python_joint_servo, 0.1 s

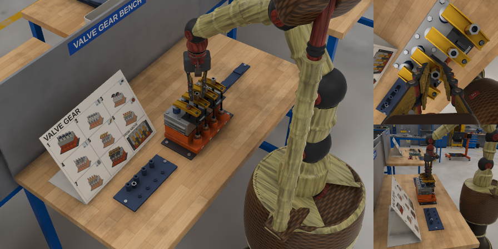R joints 0 -2 30 102 0 50 40, 516 -2 231, 1 0 -100, -64 -77 0, 25. Torso joints 190. Base. Camera -424 941 1451, 50 -47 -72, -70 -71 -2
arm.servo_j([0.007, -0.031, 0.523, 1.772, 0.001, 0.866, 0.692])
arm.gripper.move(0.025)
torso.move(0.190)
base.move(0.000, 0.000, 0.000)

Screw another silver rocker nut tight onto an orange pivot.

arm.servo_j([0.005, -0.034, 0.525, 1.775, -0.001, 0.859, 0.145])
